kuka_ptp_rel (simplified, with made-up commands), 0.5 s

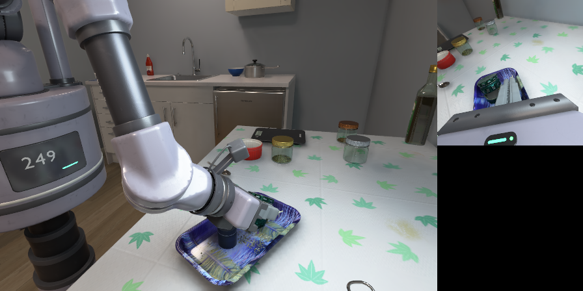R joints 0 75 87 -69 -58 -141, 574 204 66, 26 76 -59, 95 -32 0, 3. Torso joints 213. Camera 724 -162 361, -55 75 -37, 82 58 -4

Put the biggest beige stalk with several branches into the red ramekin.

PTP_REL {A1 -2.61, A2 -5.99, A3 7.55, A4 4.81, A5 1.60, A6 -1.45}
GRIP(0.0)
